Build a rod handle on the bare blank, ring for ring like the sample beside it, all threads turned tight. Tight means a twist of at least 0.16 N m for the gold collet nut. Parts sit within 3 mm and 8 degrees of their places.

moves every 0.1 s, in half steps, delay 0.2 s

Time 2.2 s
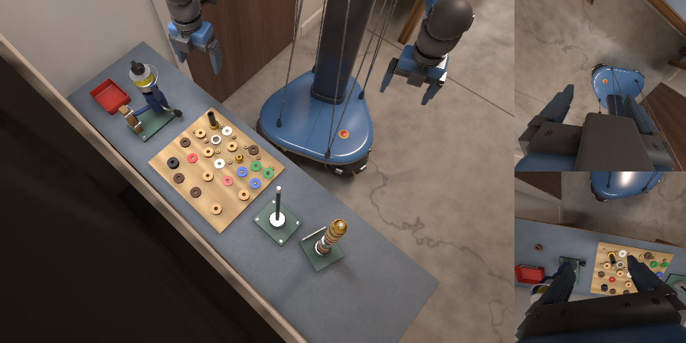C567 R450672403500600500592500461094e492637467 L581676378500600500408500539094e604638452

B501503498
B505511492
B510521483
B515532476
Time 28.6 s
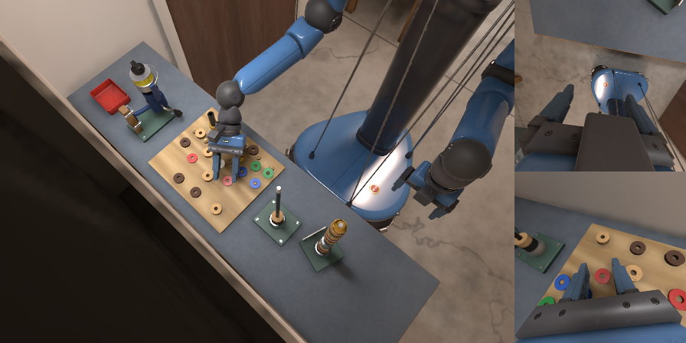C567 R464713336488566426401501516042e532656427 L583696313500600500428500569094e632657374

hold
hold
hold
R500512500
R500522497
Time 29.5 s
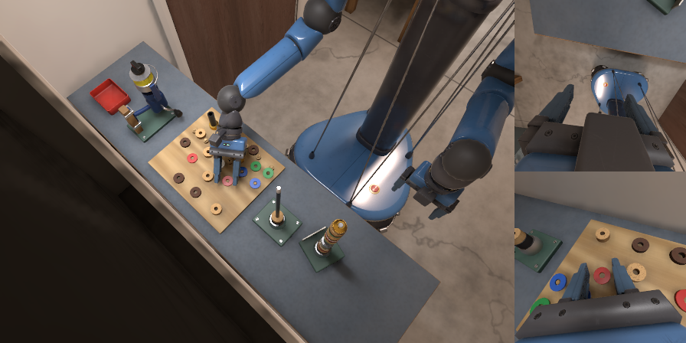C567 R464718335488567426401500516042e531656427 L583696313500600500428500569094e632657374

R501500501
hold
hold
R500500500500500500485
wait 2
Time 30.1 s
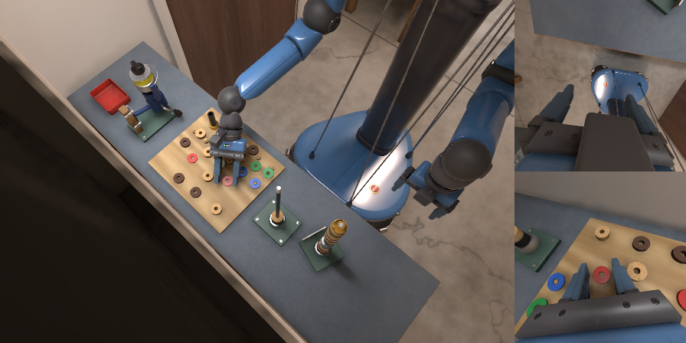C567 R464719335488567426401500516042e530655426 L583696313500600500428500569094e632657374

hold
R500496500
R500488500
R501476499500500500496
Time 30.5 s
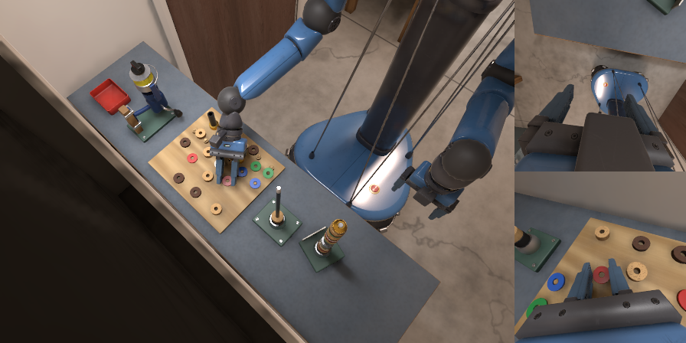C567 R464719335488567426401500516031e530655426 L583696313500600500428500569094e632657374

R507456495500498500500
R514438488500496500500
R526422478500492500500
R538412470500490500500
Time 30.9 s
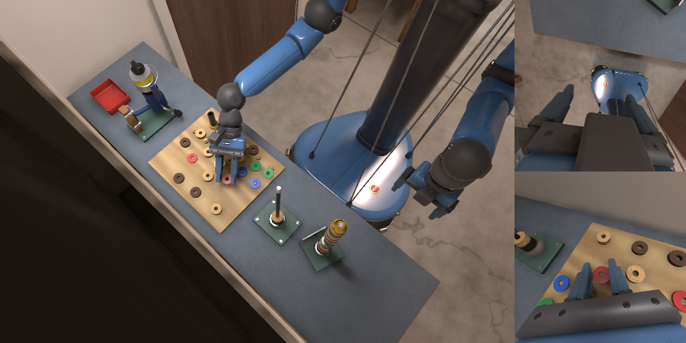C567 R464713335489567426401500515031e532656427 L583696313500600500428500569094e632657374

R544408464500490500500
R544408464499488499500
R542406463499488499500
R542408463500488500500
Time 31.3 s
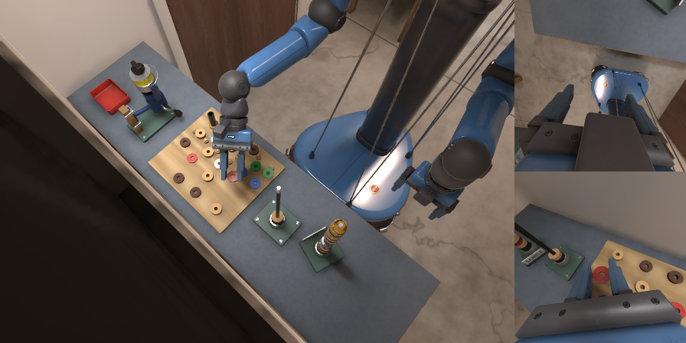C567 R472694329493567426400500509031e534656427 L583696313500600500428500569094e632657374

R544408464500488500500
R544406464499488499500
R544406464499488499500
R545408463500488500500
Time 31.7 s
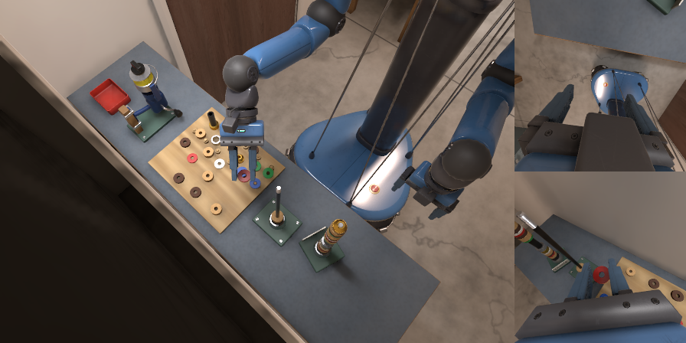C567 R481674321499567426400500501031e532655423 L583696313500600500428500569094e632657374

R549418458500490500500
R552432455499492499500
R548464460499494499500
R540496466
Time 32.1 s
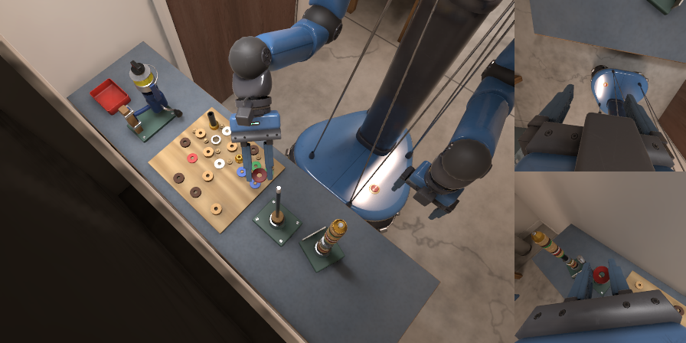C567 R492654312506567426400500492031e529652414 L583696313500600500428500569094e632657374

R523506481
R507502495500500500500
hold
hold
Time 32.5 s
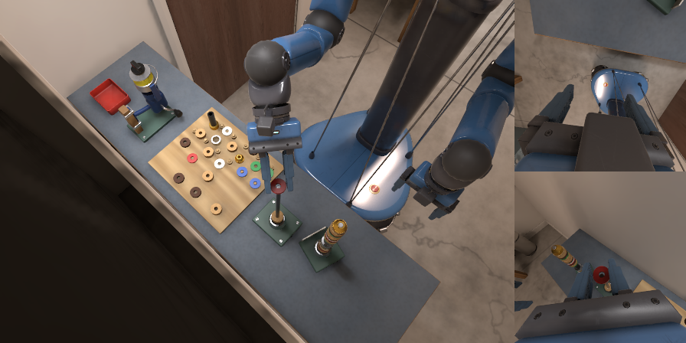C567 R500650305508566425401500490031e529651409 L583696313500600500428500569094e632657374

hold
hold
hold
R500504500
R500510500
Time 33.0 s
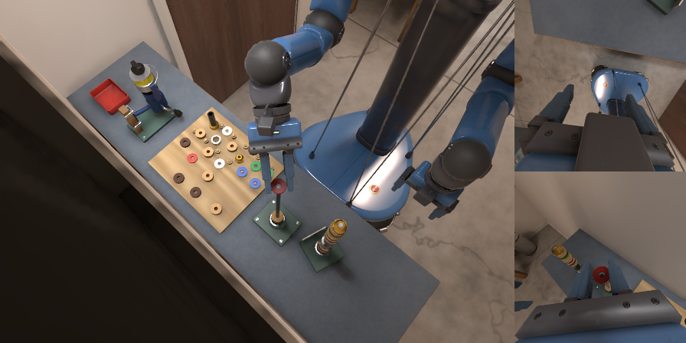C567 R500650305508566426401501490031e529651409 L583696313500600500428500569094e632657374

R501520501
R501534501
R500560500
R500586500
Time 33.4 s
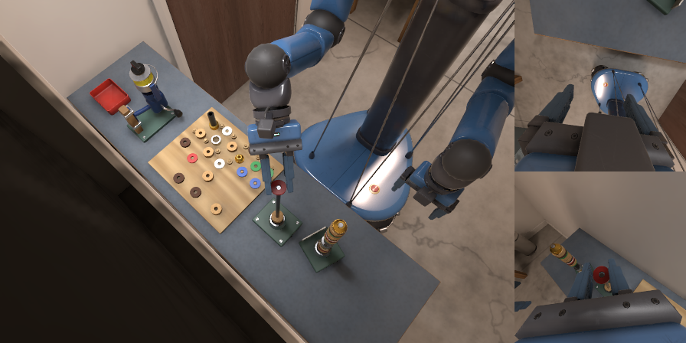C567 R500653305508566426401501490031e530652410 L583696313500600500428500569094e632657374

R499600501
R499602501
R500602500
R501604501
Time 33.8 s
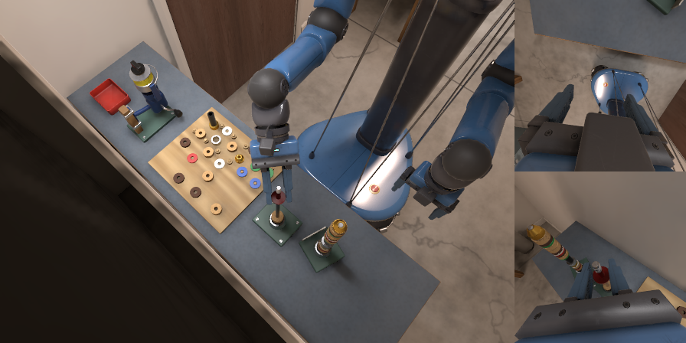C567 R500670305508566426401501490031e533654416 L583696313500600500428500569094e632657374

R501602501
R499596501
R499578501
R500554500
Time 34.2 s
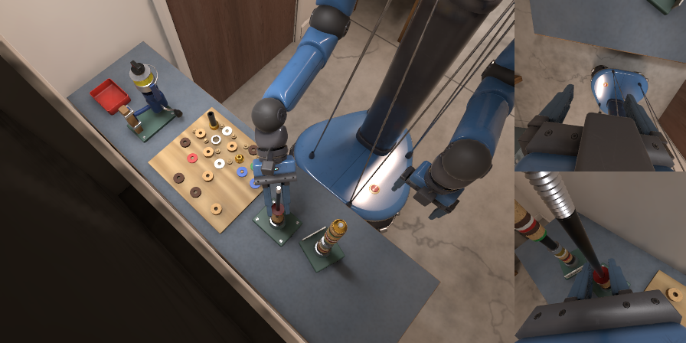C567 R500693305508566426401501490031e535655418 L583696313500600500428500569094e632657374

R501526501
hold
hold
hold
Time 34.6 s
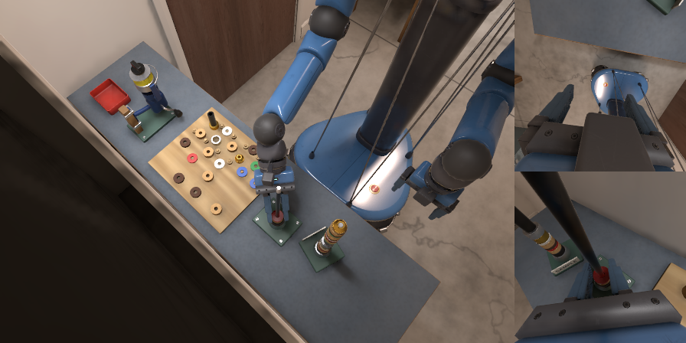C567 R500706305508566425401501490031e534654418 L583696313500600500428500569094e632657374

hold
R500500500500500500511
hold
hold
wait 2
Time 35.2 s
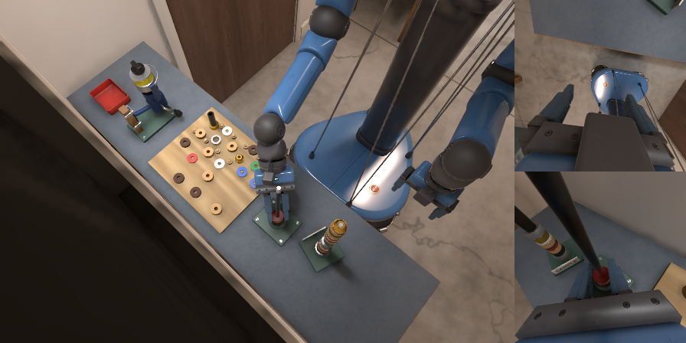C567 R500706305508566425401501490031e534654418 L583696313500600500428500569094e632657374

hold
R498498514
R495496541
R488496570500498500500
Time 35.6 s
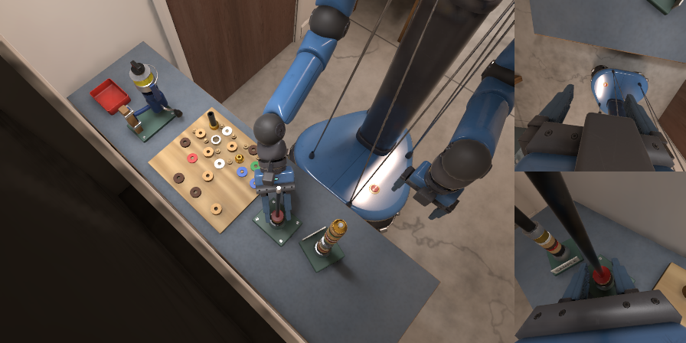C567 R500706305508566425401501490042e534654418 L583696313500600500428500569094e632657374

R480500590500494500500
R475506599500492500500
R469510599501490501500
R468510598501488501500
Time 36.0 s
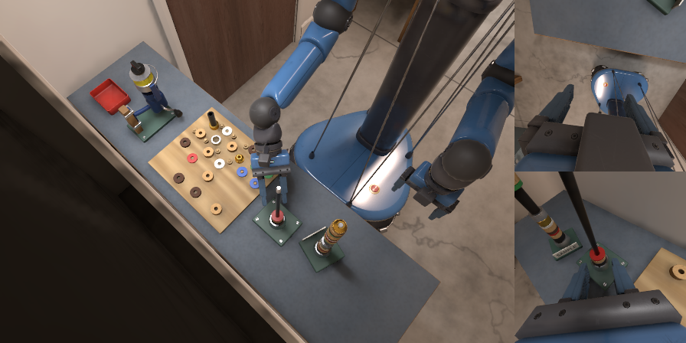C567 R497705319509566426401500488042e538657427 L583696313500600500428500569094e632657374

R468512598501488499500
R468512598501490499500
R466512599500490500500
R470516583501490501500
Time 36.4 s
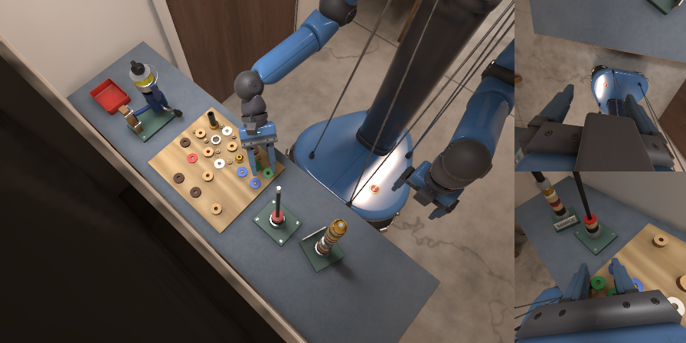C567 R491707341515567427402500480042e542658435 L583696313500600500428500569094e632657374

R481524556501492501500
R491524530
R495512512
hold
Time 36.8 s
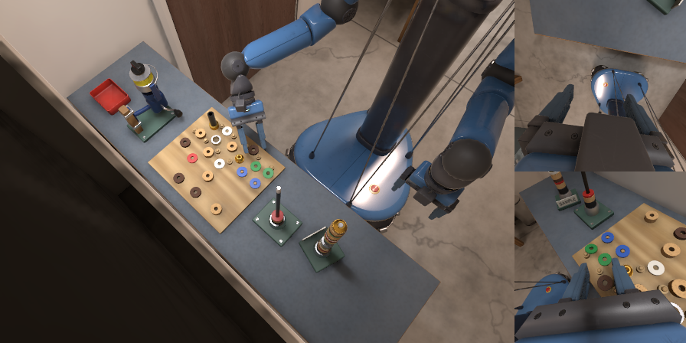C567 R485711359520567428404500473042e543658437 L583696314500600500428500569094e632657374

hold
hold
hold
hold
hold
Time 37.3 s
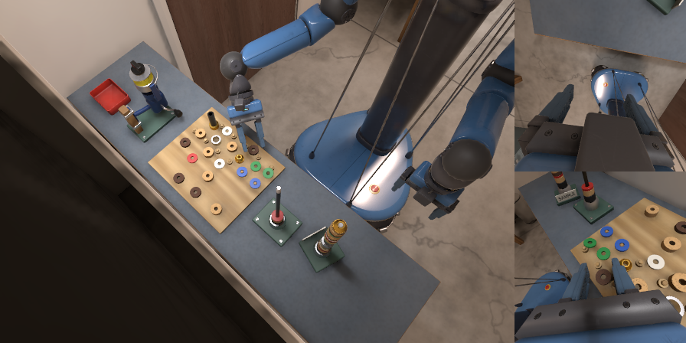C567 R484713360520567428404500473042e542658437 L583696313500600500428500569094e632657374

R500512500
R499526499
R499528499
R500522500
hold
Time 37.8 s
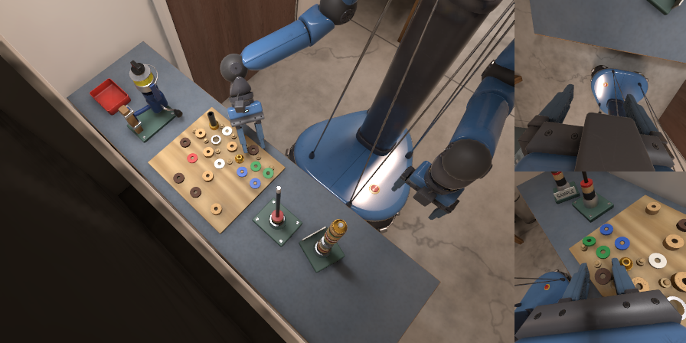C567 R484716360520567429404500473042e542658437 L583696313500600500428500569094e632657374

R500502500
R500500500
hold
hold
R500500500500500500485
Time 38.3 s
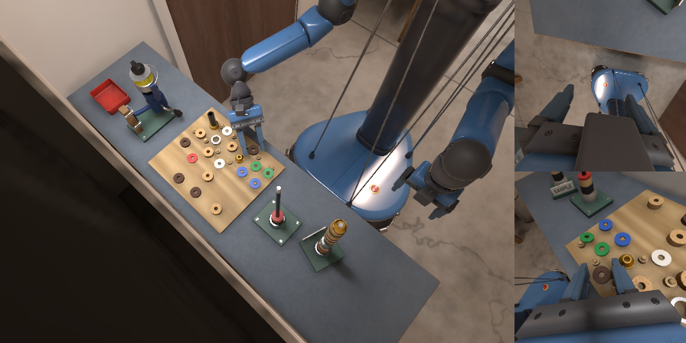C567 R484719360520567428404500473042e541658436 L583696313500600500428500569094e632657374

hold
hold
hold
R500496500
R500488500
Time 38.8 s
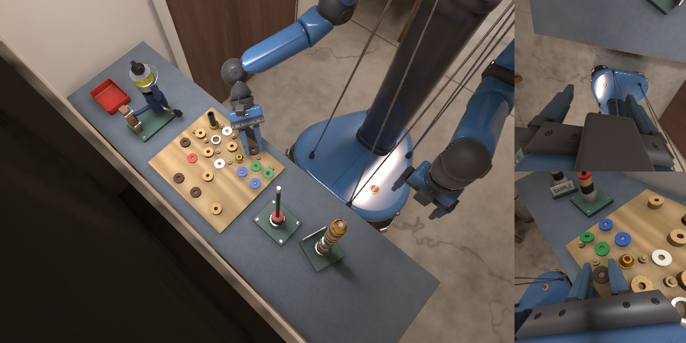C567 R484719360520567428404500473030e541658436 L583696313500600500428500569094e632657374

R501476499
R502460491
R505444483500502500500
R510430466500504500500
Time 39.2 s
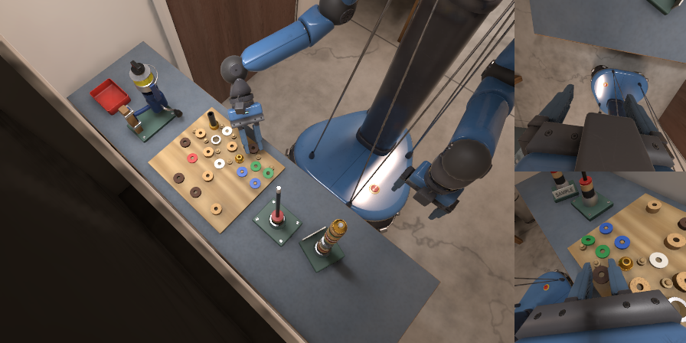C567 R484715360520567429404500473030e542658437 L583696313500600500428500569094e632657374

R516422450499504499500
R519420441499506499500
R517420440500506500500
R517418440500506500500
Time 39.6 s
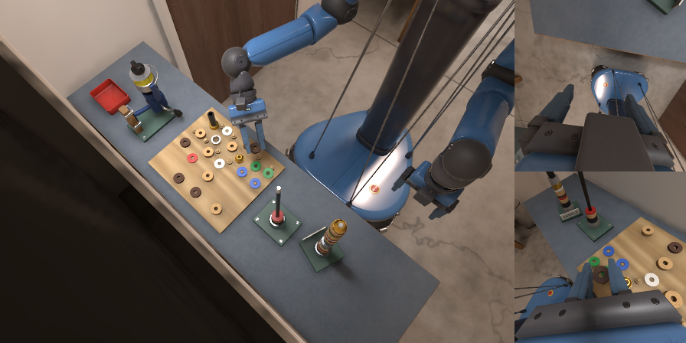C567 R487699351518567428403500476030e543658437 L583696313500600500428500569094e632657374

R517418440499506499500
R517418440499506499500
R517420440499506499500
R517420443500506500500
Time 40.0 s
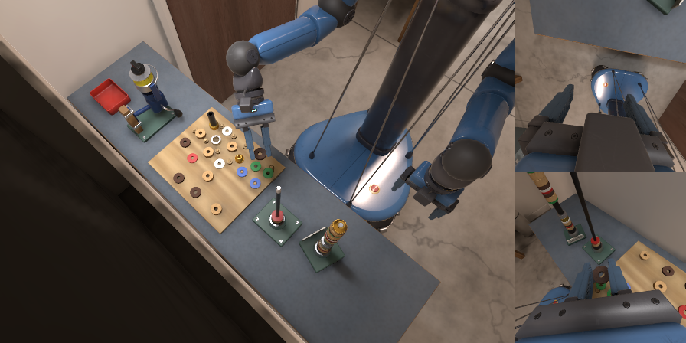C567 R490681338514567427402500481030e541657434 L583696313500600500428500569094e632657374

R517418443500506500500
R517418440500506500500
R517420440499506501500
R520430434497506500500
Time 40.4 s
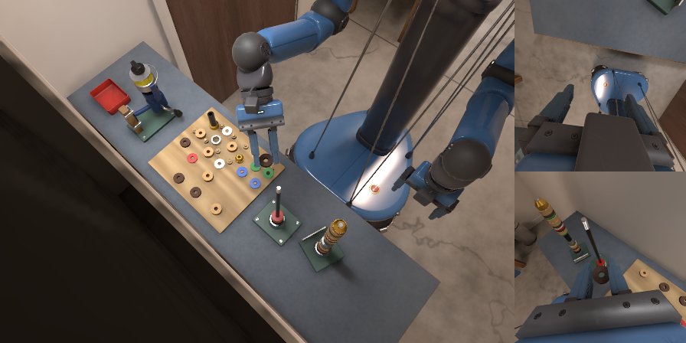C567 R494663324511567427401500486030e535656426 L583696313500600500428500569094e632657374

R521446430499504499500
R518474438
R515498454
R509504476
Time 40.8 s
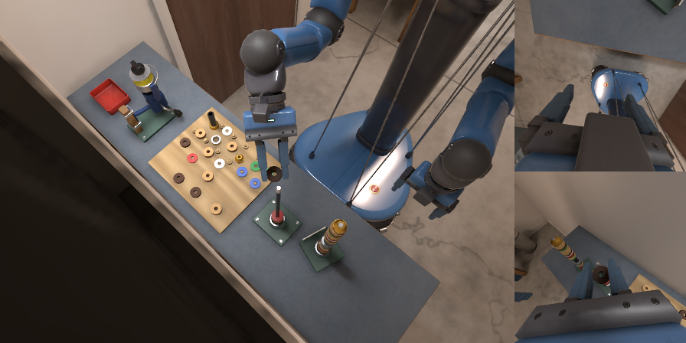C567 R499650310508567426401500489030e530652413 L583696313500600500428500569094e632657374

R503502494
hold
hold
hold
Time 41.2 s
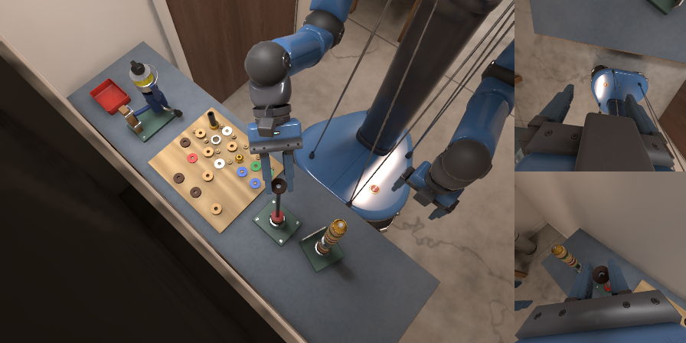C567 R500650305508567426401500489030e529651409 L583696313500600500428500569094e632657374

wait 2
R500502500
R500508500
R500520500
R500534500
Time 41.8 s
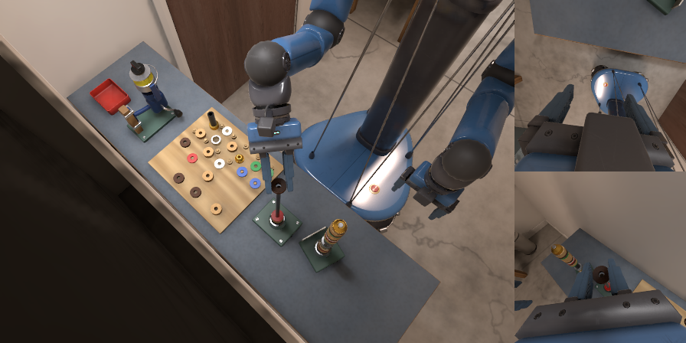C567 R500651305508567426401500489030e529651409 L583696313500600500428500569094e632657374

R500560500
R500582500
R500596503
R499600501
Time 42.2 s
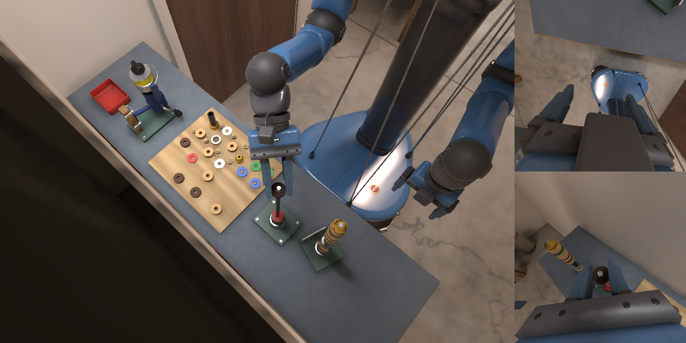C567 R500659305508566426401500489029e531652412 L583696313500600500428500569094e632657374

R499602501500502500500
R500602503
R501600501
R500594500
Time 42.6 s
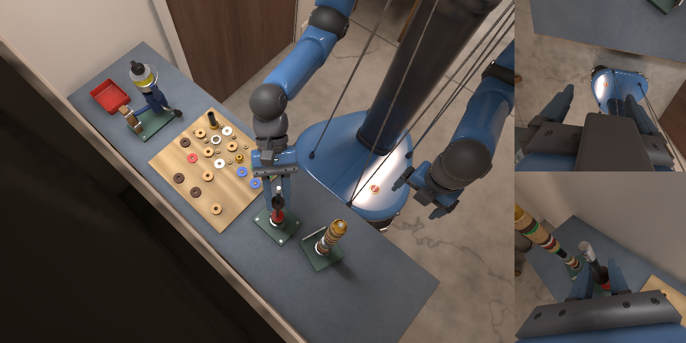C567 R500681305508567426401501490030e534654417 L583696313500600500428500569094e632657374

R500576500
R499552501
R500524500
R500506500
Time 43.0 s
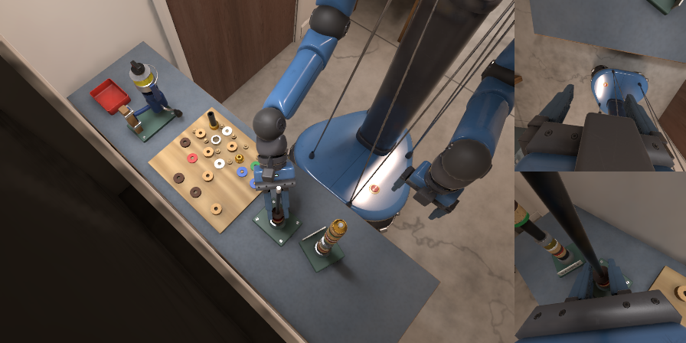C567 R500701305508567426401500490029e534655418 L583696313500600500428500569094e632657374

hold
hold
hold
R500500500500500500513
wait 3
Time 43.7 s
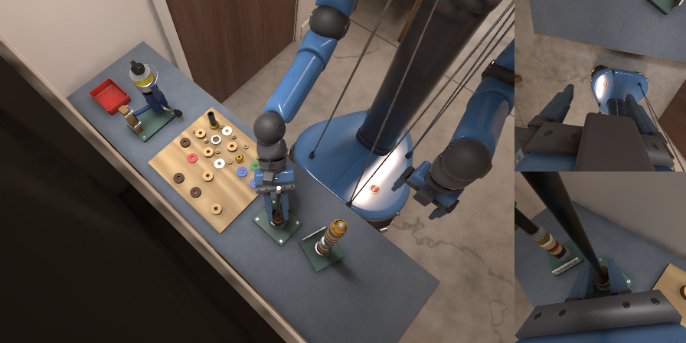C567 R500704305508567426401500490029e534654418 L583696313500600500428500569094e632657374

hold
hold
R500498503
R497492524
R492486550
